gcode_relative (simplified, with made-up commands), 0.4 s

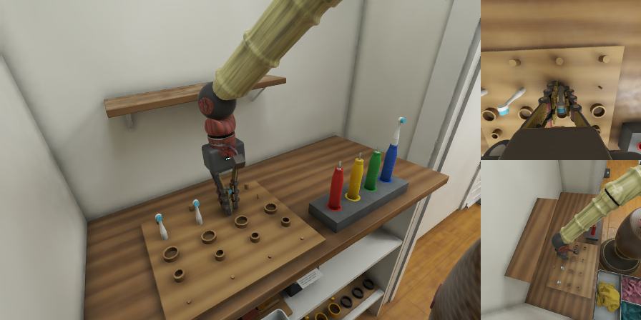R 635 233 35, -1 0 -100, -18 -98 1, 12. Base. Camera 220 510 432, 70 -54 -47, -64 -76 -7

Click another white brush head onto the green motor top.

G91 G1 X0.0 Y0.0 Z0.0 A0.0 B0.0 C0.0 S0.3
